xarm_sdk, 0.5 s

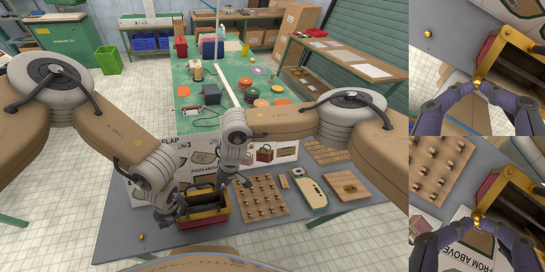R 349 -77 167, 0 0 -100, -67 75 0, 6, tips 0 -12 144, 0 11 145. L 234 98 166, 0 0 -100, 67 -75 0, 4, tips 0 11 143, 0 -10 145. Base. Head 0 48. Camera 93 0 733, 67 0 -74, 0 -100 0
right.set_servo_cartesian([348.7, -76.6, 166.8, 180.0, -0.2, -138.3])
right.set_gripper_position(43)
right.move_thumb(0.0, -11.9, 143.8)
right.move_index(0.0, 11.2, 145.0)
left.set_servo_cartesian([234.2, 98.0, 166.4, -179.8, 0.1, 41.7])
left.set_gripper_position(29)
left.move_thumb(0.0, 10.7, 143.5)
left.move_index(0.0, -10.2, 145.0)
base.move(0.0, 0.0, 0.0)
head.move(0.0, 47.9)

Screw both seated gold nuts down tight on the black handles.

right.set_servo_cartesian([349.3, -77.0, 164.6, 179.9, -0.1, -139.5])
right.set_gripper_position(79)
right.move_thumb(0.0, -15.3, 143.9)
right.move_index(0.0, 15.1, 145.3)
left.set_servo_cartesian([235.6, 98.0, 164.6, -179.8, 0.2, 40.6])
left.set_gripper_position(65)
left.move_thumb(0.0, 14.8, 144.3)
left.move_index(0.0, -13.4, 145.5)
base.move(0.0, -0.1, 0.0)
